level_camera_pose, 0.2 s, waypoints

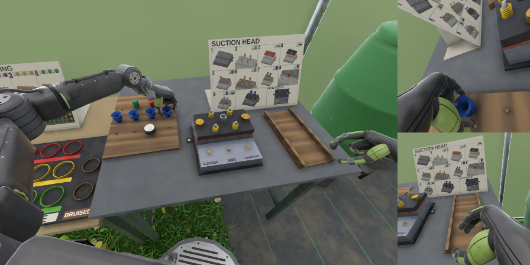R 420 408 275, -71 70 9, 10 -2 99, 37, tips 15 21 124, 23 73 125, 7 73 125, -10 40 66, -21 39 59. L -137 471 535, -1 100 1, -77 0 -64, 31, tips 15 -15 124, 15 -79 125, 6 -43 74, -10 -40 66, -21 -39 60. Base. Head 10 49. Camera 512, 0 75 66, 100 0 0
R605602319429570509510498599037t500500500i500500500m500500500r500500500l500500500 L466618384499600501423500436031t500500500i500500500m500500500r500500500l500500500 B500500500 E500500

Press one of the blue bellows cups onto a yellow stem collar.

R605602319429570508510498600037i501500500r500501499l499500499 L466618384499600501423500436024t500495500i500505500l499500499 B500500499
